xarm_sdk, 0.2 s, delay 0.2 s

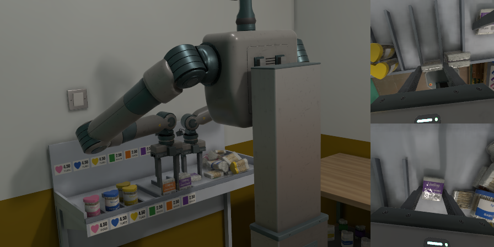R 556 -114 15, 1 0 -100, -11 -99 0, 66. L 448 90 65, 3 1 -100, 0 -100 -1, 71. Base. Camera -991 999 630, 80 -56 -19, -58 -81 -5
right.set_servo_cartesian([556.2, -113.9, 15.4, -180.0, -0.4, -6.1])
right.set_gripper_position(441)
left.set_servo_cartesian([448.3, 89.6, 65.0, -179.6, -1.6, 0.0])
left.set_gripper_position(475)
base.move(0.0, 0.0, 0.0)

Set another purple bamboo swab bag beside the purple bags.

right.set_servo_cartesian([556.4, -114.3, 17.4, -180.0, -0.3, -6.1])
right.set_gripper_position(416)
left.set_servo_cartesian([448.4, 89.7, 70.2, -179.7, -1.7, 0.0])
base.move(0.0, -0.1, 0.0)
